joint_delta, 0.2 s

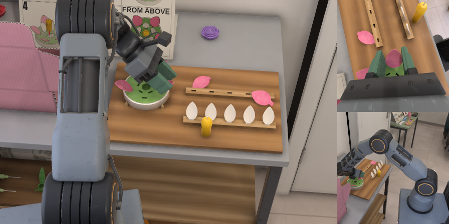R joints 11 49 91 -48 70 -53, 479 -213 78, -40 -64 -66, -91 38 17, 36. Torso joints 496. Camera -421 -69 1069, 63 -10 -77, -17 -99 0

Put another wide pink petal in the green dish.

R503502500505492495491
